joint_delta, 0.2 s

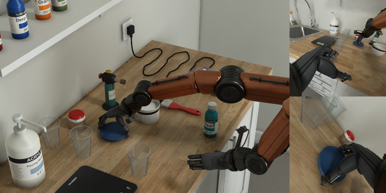R joints 21 71 -29 33 4 28 12, 672 -525 18, 8 0 -100, 77 -63 6, 81, tips 13 -19 99, 18 94 102, 3 95 103, -10 91 101. L joints -42 54 -13 117 164 40 -113, 448 -208 98, -2 -82 -57, -100 2 1, 72, tips 13 3 105, 18 -82 105, 3 -81 105, -11 -82 102. Torso joints 166. Camera 918 878 1085, -21 -81 -54, -96 27 -2

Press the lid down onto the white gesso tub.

R474451488562495494510500t498508502i500494502m500494501r500498501 L500500500501500501500501t500500500m500500500r500501500
